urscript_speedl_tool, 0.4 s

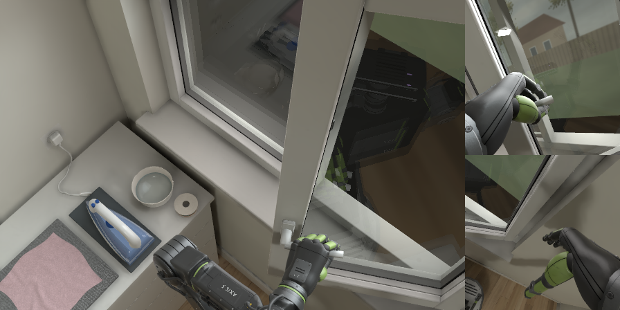R 463 990 93, 0 100 0, 65 0 76, 96, tips 15 -12 123, 21 106 124, 4 106 125, -13 107 122, -28 104 102. L 186 1042 340, 53 69 49, -16 66 -74, 0, tips 15 -41 123, 22 -50 124, 4 -43 121, -12 -48 122, -27 -49 108. Camera 2450, -2 88 48, 100 2 0

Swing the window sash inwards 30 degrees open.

speedl(in_tool([0.001, 0.001, 0.000, 0.00, 0.00, 0.00]), a=5) # right
rq_move(0) # right
set_thumb([0.000, 0.000, 0.000]) # right
set_index([0.000, 0.000, 0.000]) # right
set_middle([0.000, 0.000, 0.000]) # right
set_ring([0.000, 0.000, 0.000]) # right
set_little([0.000, 0.000, 0.000]) # right
speedl(in_tool([0.005, 0.010, -0.008, -0.01, -0.03, -0.04]), a=5) # left
rq_move(255) # left
set_thumb([0.000, 0.000, 0.000]) # left
set_index([0.000, 0.000, 0.000]) # left
set_middle([0.000, 0.000, 0.000]) # left
set_ring([0.000, 0.000, 0.000]) # left
set_little([0.000, 0.000, 0.000]) # left
